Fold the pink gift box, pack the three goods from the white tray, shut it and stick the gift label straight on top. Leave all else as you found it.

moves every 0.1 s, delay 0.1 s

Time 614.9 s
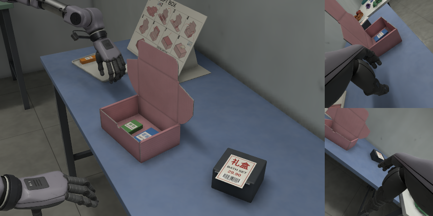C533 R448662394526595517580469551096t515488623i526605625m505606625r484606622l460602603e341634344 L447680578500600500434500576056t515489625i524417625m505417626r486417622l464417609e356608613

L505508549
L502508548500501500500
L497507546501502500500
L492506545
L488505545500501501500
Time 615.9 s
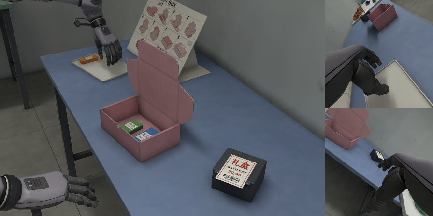C533 R448662394526595517580469551096t515488623i526605625m505606625r484606622l460602603e341634344 L436687627501600500437501578056t515489625i524417625m505417626r486417622l464417609e358608613

L464501538
L464501537500501501500
L464501536500501501500
L463501537
L471501528500501501500
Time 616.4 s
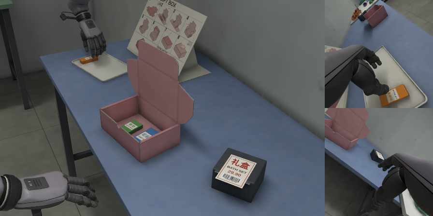C533 R448662394526595517580469551096t515488623i526605625m505606625r484606622l460602603e341634344 L417687647501600500439501579056t515489625i524417625m505417625r486417622l464417609e358604614

L486502513
L497501502
hold
hold
hold
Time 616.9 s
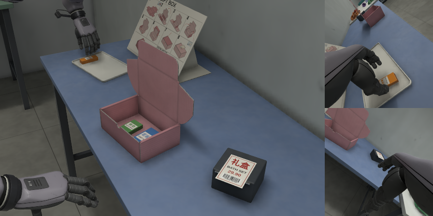C533 R448662394526595517580469551096t515488623i526605625m505606625r484606622l460602603e341634344 L411687652500600500440500580056t515489625i524417625m505417626r486417622l464417609e359608613

L500511502500502500500t500497500i500504500m500504500r500503500l501505500
L500521503500504500500t500496500i500505500m500505500r500505500l501506500
L502524499500503500500i500505500m500505500l501506500
L502519499t500496500i500505500m500505500r500505500
L500516501t500496500
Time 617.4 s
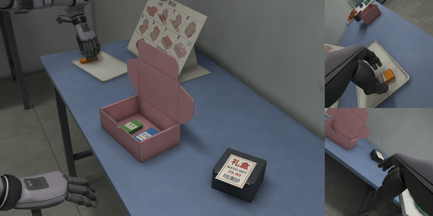C533 R448661394526595517580469551096t515488623i526605625m505606625r484606622l460602603e341634344 L411695653500600500443500582048t515485625i523422625m505423626r486422622l466424609e365618609

L500514500i500502500m500501500e535507488
L501509497500501500500t500500499m500501500e531501491
Lt500499500e514499496
L499501500t500499500
hold
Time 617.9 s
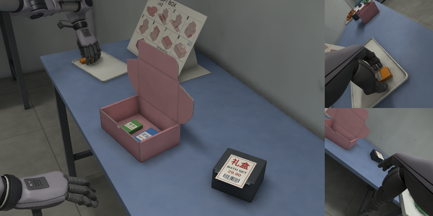C533 R448662394526595517580469551096t515488623i526605625m505606625r484606622l460602603e341634344 L411700652500600500444500583042t515482624i523425625m505426625r487425622l466424609e377621605

Lt500499500i500501500m500501500r500501500l500502500
L501500500t500496500i500504500m500505500r500505500l501505500
Lt500495500i500505500m500505500l501505500
Lt500495500i500505500m500505500r500505500l501505500
Lt500495500i500505500m500505500r500505500l501505500
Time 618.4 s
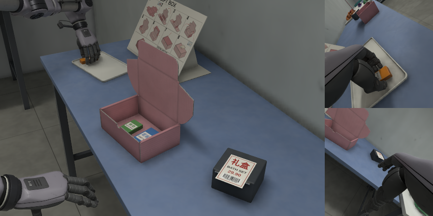C533 R448662394526595517580469551096t515488623i526605625m505606625r484606622l460602603e341634344 L411700653500600500444500583033t515478625i523429625m505430625r487429622l467429609e378621605

Lt500495500i500505500m500505500r500505500l501505500
Lt500495500i500505500m500506500r500505500l501504500
Lt500500499i500505500m500501500r500505500l501504500
Lt500495499i500502499m500501499r500505500l501504500
Lt501490498i500503499m500502499
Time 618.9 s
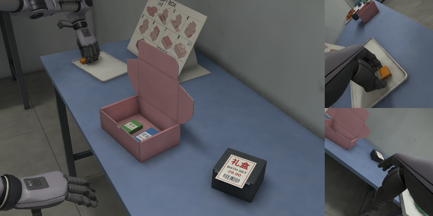C533 R448662394526595517580469551096t515488623i526605625m505606625r484606622l460602603e341634344 L411700653500600500444500583026t515476625i522435626m505435626r488436622l468436609e378621605

Lt501488498m500502499r500501500
Li500504499m500503499r500502499l500501500
Ll500501500
hold
Lr500501500
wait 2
L500496503e485501504
L501492502e471501509
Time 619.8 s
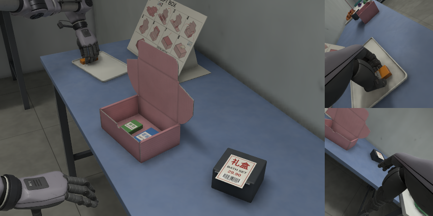C533 R448662394526595517580469551096t515488623i526605625m505606625r484606622l460602603e341634344 L411700653500600500444500583024t515474625i522434625m505435625r488437622l469439609e378621605

L501488499e467495511
L502485497e473487511
L506482495
L508481492
L506488493t500490498r500503499
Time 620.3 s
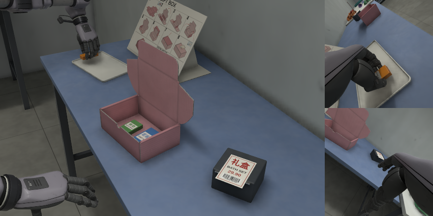C533 R448662394526595517580469551096t515488623i526605625m505606625r484606622l460602603e341634344 L412693652500600500444500583024t515474625i522434625m505435625r488437622l469439609e363617610

L502495497
hold
hold
L516498485500499500500
L532497468500498500500
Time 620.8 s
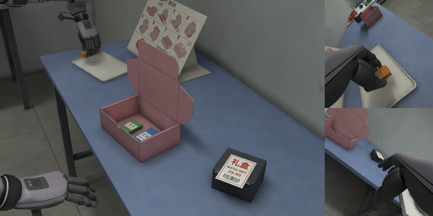C533 R448662394526595517580469551096t515488623i526605625m505606625r484606622l460602603e341634344 L414690650500600500444500583024t515474625i522434625m505435625r488437622l469439609e360612612

L538497460
L539496459500498499500
L537496461500498499500
L536496461500498500500
L533495459499498500500
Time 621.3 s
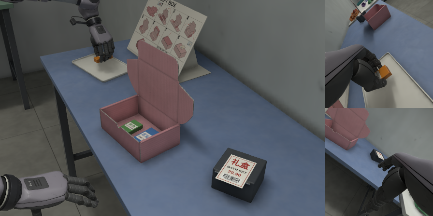C533 R448662394526595517580469551096t515488623i526605625m505606625r484606622l460602603e341634344 L433688631500600500441499581024t515474625i522434625m505435625r488437622l469439609e358609613

L529495457499498499500
L522494457
L517494455500498499500
L511494454
L507493453500499500500
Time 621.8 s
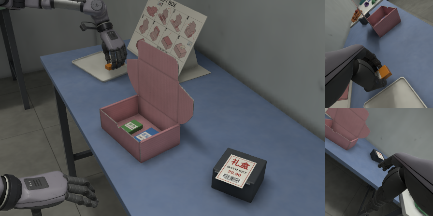C533 R448662394526595517580469551096t515488623i526605625m505606625r484606622l460602603e341634344 L447685608500600500438500579024t515474625i522434625m505435625r488437622l469439609e359615611

L501492451500498500500
L497491449
L492491449499499500500
L491491447499499500500
L492492447499499500500
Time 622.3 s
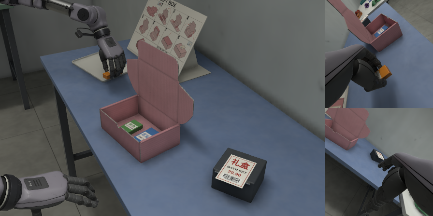C533 R448662394526595517580469551096t515488623i526605625m505606625r484606622l460602603e341634344 L447680581500600500436499577024t515474625i522434625m505435625r488437622l469439609e357610613

L494493449499498500500
L499492449
L506493451500498499500
L513494452
L517495453500499500500
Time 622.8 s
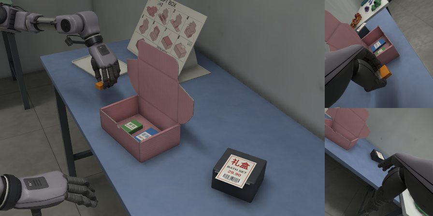C533 R448662394526595517580469551096t515488623i526605625m505606625r484606622l460602603e341634344 L446676554500600500434500575024t515474625i522434625m505435625r488437622l469439609e355641598

L523496455t499491497
L528497456500499500500
L533498457
L535499458
L535499459501500501500
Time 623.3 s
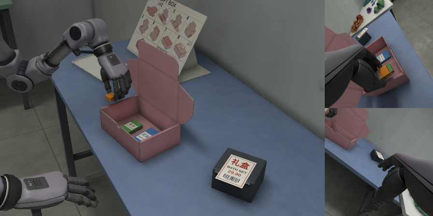C533 R448662394526595517580469551096t515488623i526605625m505606625r484606622l460602603e341634344 L460674529501600499432501573024t515474624i522434625m505435625r488437622l469439609e377669549

L535499459
L532502462
L528507469500499499500
L521516479
L514524487
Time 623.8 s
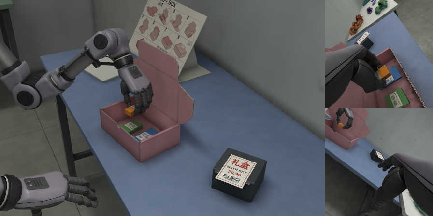C533 R448661394526595517580469551096t515488623i526605625m505606625r484606622l460602603e341634344 L477675509499600500432500573024t515474624i522434625m505435625r488437622l469439609e394664518

L507530494
L502533499
L500531502
L500525502
L500519501
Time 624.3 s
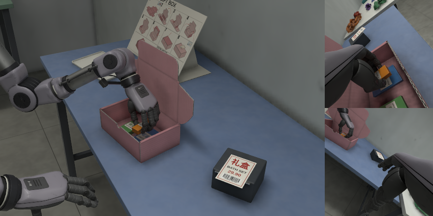C533 R448662394526595517580469551096t515488623i526605625m505606625r484606622l460602603e341634344 L481690505500600500431500573024t515474624i522434625m505435625r488437622l469439609e391665516

L500515500
L500508500
hold
L500500500
hold
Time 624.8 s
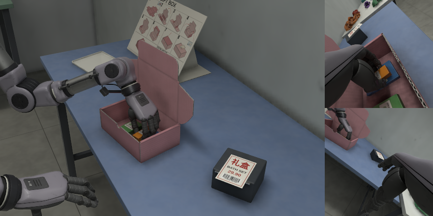C533 R448662394526595517580469551096t515488623i526605625m505606625r484606622l460602603e341634344 L482696506500600500431500573024t515474624i522434625m505435625r488437622l469439609e390666517

hold
L500501500t501491498
L500502500
L500502500
hold
hold
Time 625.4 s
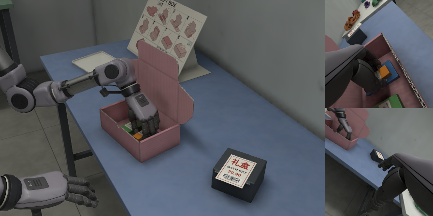C533 R448662394526595517580469551096t515488623i526605625m505606625r484606622l460602603e341634344 L482697506500600500431501573024t515474624i522434625m505435625r488437622l469439609e389666517

Lt500493499i500503499m500502499r500502499
Lt500498500i500501500m500501500r500501500
Lt500501500i500499500m500499500r500499500
Ll500499500
Li500499500m500499500r500499500l500498500
Lt500501500i500499500m500498500r500498500
Lt500503500i500497500m500497500r500497500l499497500
Lt500507500i501493500m500492500r499492500l498492500
Lt500505500r499491500l498490500
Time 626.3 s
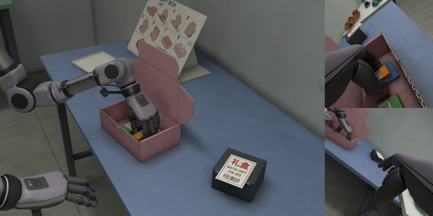C533 R448662394526595517580469551096t515488623i526605625m505606625r484606622l460602603e341634344 L481697506500600500431500573031t515477624i522431625m505432625r488434622l468436609e389666517

Lt500502500l498491500
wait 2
Ll500499500
hold
R503500500 L500498500
R520503501502496498500 L500489500
